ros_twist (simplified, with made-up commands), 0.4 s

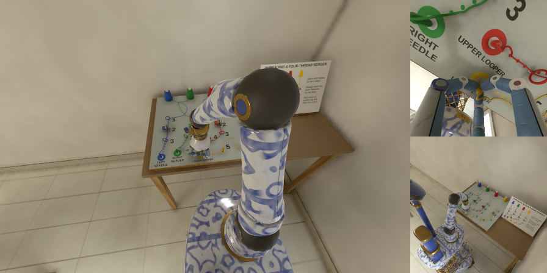R 407 120 794, 1 1 -100, 19 -98 -1, 6, tips 0 -9 133, 10 6 132, -10 6 133. Base. Head -6 51. Camera 16 143 1426, 62 -7 -78, -11 -99 0

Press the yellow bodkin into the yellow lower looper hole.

twist: {linear: {x: 0.000, y: 0.000, z: 0.002}, angular: {x: 0.00, y: 0.00, z: 0.00}}
gripper: {position: 0.000}
thumb: {thumb_x: 0.000, thumb_y: 0.000, thumb_z: 0.000}
index: {index_x: 0.000, index_y: 0.000, index_z: 0.000}
middle: {middle_x: 0.000, middle_y: 0.000, middle_z: 0.000}
cmd_vel: {linear: {x: 0.000, y: 0.000}, angular: {z: 0.000}}
head: {pan: 0.00, tilt: 0.00}
